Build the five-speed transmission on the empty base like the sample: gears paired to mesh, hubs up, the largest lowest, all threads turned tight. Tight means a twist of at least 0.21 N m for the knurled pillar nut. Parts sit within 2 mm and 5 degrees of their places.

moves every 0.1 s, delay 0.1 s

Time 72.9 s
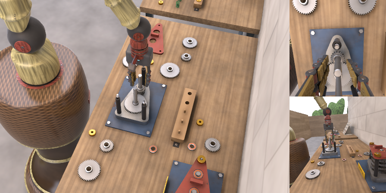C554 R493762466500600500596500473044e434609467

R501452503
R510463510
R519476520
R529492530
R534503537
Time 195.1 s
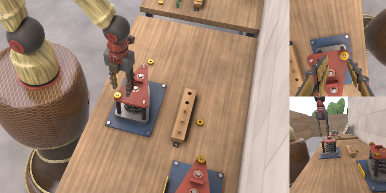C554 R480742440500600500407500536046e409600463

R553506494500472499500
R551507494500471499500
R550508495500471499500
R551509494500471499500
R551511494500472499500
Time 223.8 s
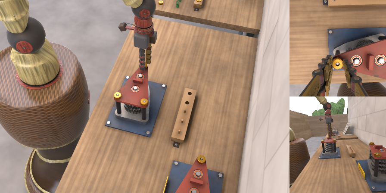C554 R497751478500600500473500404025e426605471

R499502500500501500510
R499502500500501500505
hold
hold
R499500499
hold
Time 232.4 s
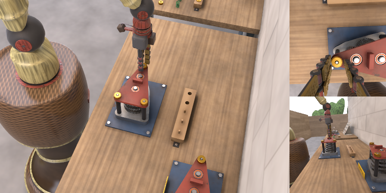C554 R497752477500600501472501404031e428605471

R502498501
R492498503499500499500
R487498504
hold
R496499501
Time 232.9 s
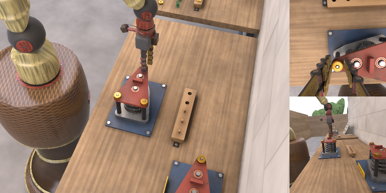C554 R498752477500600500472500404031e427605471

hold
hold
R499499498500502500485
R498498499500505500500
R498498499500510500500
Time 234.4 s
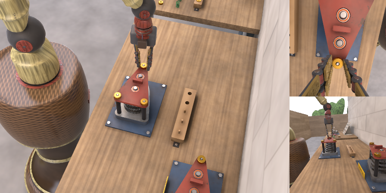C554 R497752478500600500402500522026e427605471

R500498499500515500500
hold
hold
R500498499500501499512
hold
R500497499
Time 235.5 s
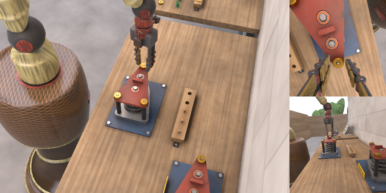C554 R497751478500600500415500553038e427605471

R496472499
R494461498
R491453498
R488451498
R483454498
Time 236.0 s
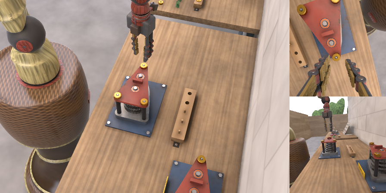C554 R494734478501600500415501553038e414600470

R479460497
R478468497
R480477497501500501500
R487487498
hold
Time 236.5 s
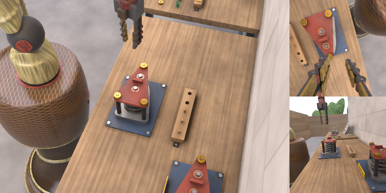C554 R485718477501600500415501553038e395596468

hold
hold
hold
hold
hold
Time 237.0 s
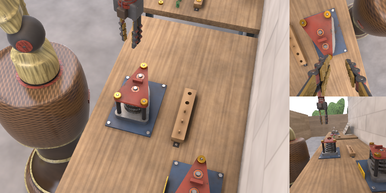C554 R484717477500600500415500553038e394596468

hold
hold
hold
hold
hold
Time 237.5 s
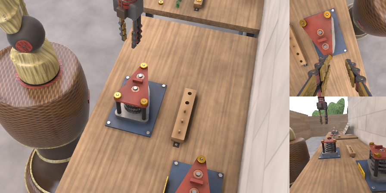C554 R484717477500600500415500553038e394596468

hold
hold
hold
hold
hold
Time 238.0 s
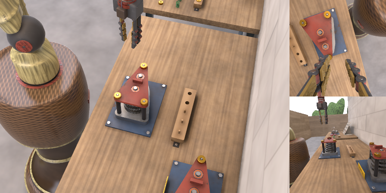C554 R484717477500600500415500553038e394596468

done
